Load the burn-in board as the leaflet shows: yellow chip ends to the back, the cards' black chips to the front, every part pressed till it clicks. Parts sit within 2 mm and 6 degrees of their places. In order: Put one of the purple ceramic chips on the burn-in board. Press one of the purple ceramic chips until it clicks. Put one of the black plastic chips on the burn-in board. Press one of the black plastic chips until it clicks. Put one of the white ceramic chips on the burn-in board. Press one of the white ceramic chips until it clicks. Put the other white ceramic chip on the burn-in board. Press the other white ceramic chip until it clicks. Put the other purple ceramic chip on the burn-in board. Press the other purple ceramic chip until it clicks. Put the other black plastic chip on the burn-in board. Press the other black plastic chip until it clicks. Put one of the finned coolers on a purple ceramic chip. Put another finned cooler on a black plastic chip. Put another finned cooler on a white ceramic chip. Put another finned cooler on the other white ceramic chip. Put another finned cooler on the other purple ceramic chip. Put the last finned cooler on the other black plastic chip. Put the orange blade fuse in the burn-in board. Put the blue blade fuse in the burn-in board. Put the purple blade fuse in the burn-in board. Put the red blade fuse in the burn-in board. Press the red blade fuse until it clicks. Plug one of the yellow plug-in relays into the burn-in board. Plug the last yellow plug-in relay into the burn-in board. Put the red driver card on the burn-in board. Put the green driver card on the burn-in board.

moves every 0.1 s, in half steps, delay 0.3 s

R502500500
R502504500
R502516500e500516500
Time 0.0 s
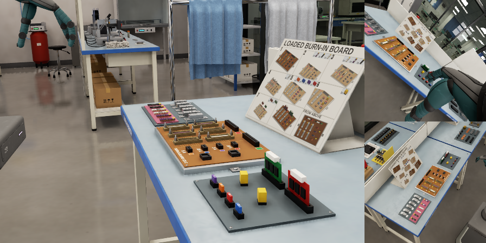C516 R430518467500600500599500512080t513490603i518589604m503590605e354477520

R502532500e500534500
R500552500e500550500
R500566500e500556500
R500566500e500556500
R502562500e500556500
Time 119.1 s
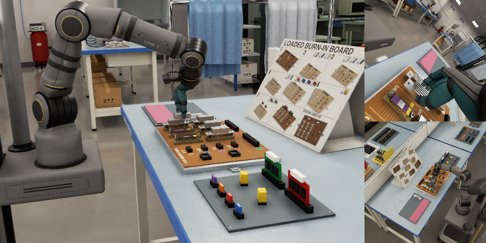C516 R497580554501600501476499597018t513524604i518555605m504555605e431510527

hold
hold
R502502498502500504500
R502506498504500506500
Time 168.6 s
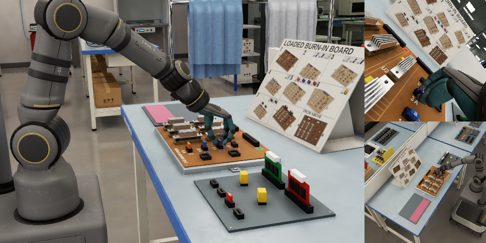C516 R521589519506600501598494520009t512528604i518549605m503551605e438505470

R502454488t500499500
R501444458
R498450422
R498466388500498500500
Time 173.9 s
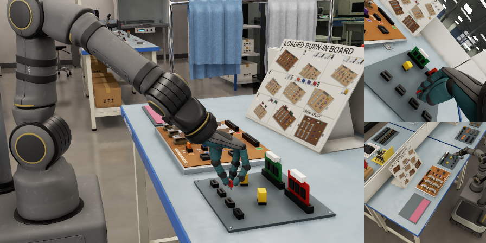C516 R521584446507600502597493525001t512532604i519544606m503547605e428504462

R521498644
R521500644502500500500
R521498644
R523498646
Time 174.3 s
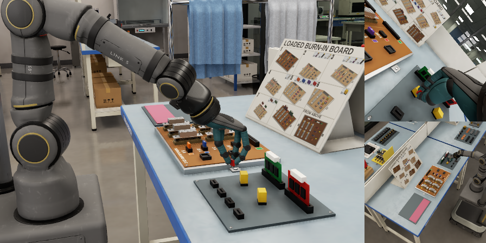C516 R524582467507600501597493525001t512532604i518544606m503547605e426503464

R523498646
R523500644
R521500640
R521504632
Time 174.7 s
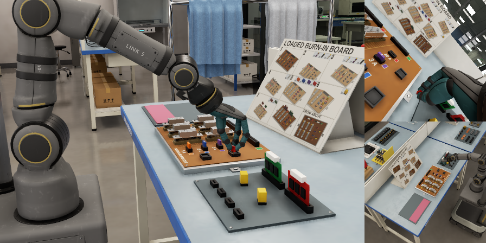C516 R527582490506600501597494525001t512532604i518544606m503547605e430504466

R516514606e553516527
R512524574
R507522540
hold
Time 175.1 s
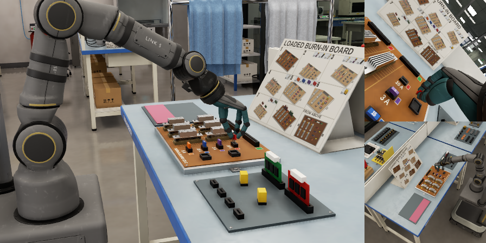C516 R530582512506600502597494525001t512532604i518544606m503547605e438505471

hold
hold
hold
hold
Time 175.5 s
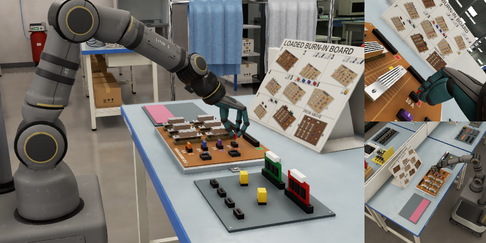C516 R532585522507600502597493525001t512532604i518544606m503547605e444507474

hold
hold
R502498496
hold
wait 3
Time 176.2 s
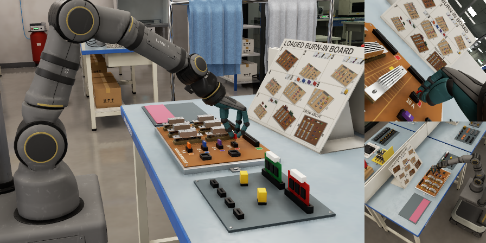C516 R532585522507600502597493525001t512532604i518544606m503547605e444507474

R498504500498514496500
R498510502498526492500
R498514502498526492500
R500514502
R500510500
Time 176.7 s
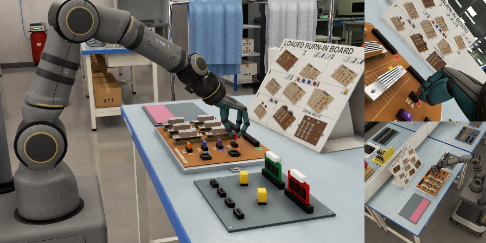C516 R532585521507600502597493524001t512532604i518544606m503547605e443507474

R500508500
hold
Rt504516494m501494497
R500504498500500500500
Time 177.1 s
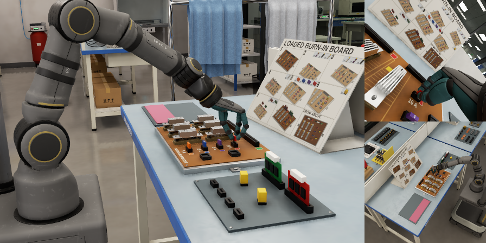C516 R532587522511599500599489513001t512532604i518544606m503546605e443508476

hold
hold
hold
R502508498
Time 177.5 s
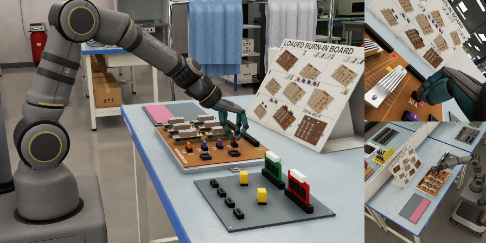C516 R531587522511599500599489513001t512532604i518544606m504546605e443508476

R502512498
R502516500
R500518500
R500522500
